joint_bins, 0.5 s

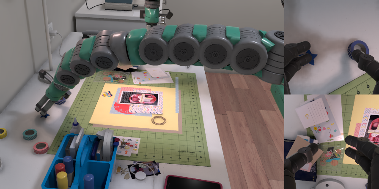R joints 3 12 8 19 -16 22 -106, 640 -349 925, 1 -4 -100, -18 98 -4, 45, tips 0 -31 146, 12 30 146, -12 31 147. L joints -23 28 9 5 24 15 64, 957 -38 780, 50 -37 -78, -36 -91 20, 68, tips 0 43 143, 12 -42 144, -12 -41 144. Camera 529 900 1377, 9 -87 -49, -99 -13 4

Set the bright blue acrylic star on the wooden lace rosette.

128 128 128 128 128 128 128 92 128 128 128 128 128 128 128 128 128 128 128 129 126 116 135 142 138 128 128 128 128 128 128 128 128 128
